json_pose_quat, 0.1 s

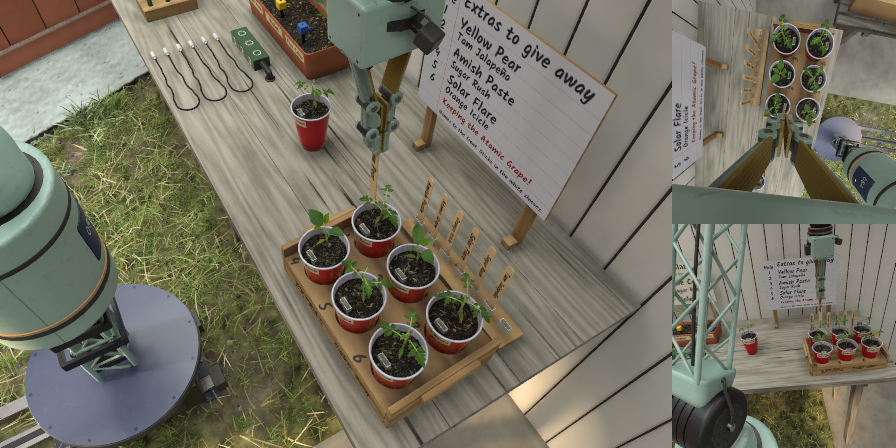R 617 -344 1141, 1 -2 -100, -100 -4 -1, 0. Base. Camera 290 -799 1672, 29 52 -80, 87 -48 1
{"arm": {"position": [0.617, -0.344, 1.141], "rotation": [0.005, 0.722, -0.692, 0.010], "gripper": 0.000}, "base": [0.000, 0.000, 0.000]}

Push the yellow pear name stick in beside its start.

{"arm": {"position": [0.614, -0.339, 1.089], "rotation": [0.002, 0.722, -0.692, -0.001]}}
